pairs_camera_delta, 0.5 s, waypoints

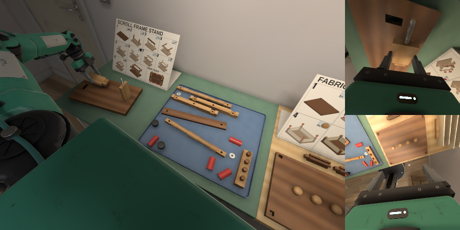R 500 110 249, 0 60 80, 80 48 -36, 110. L -435 -213 878, 29 65 70, 28 -76 59, 55. Base. Head 37 53. Camera 653, 0 -60 -80

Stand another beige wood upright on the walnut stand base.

R: position x=+0 y=+0 z=+1 rotation rx=+0.1 ry=+0.0 rz=+0.0 | L: position x=-26 y=-12 z=-27 rotation rx=+10.3 ry=-24.9 rz=+21.0 grip=-10 | base forward=+0 left=+0 turn_left=+0.0 | head pan=-0.1 tilt=+0.0
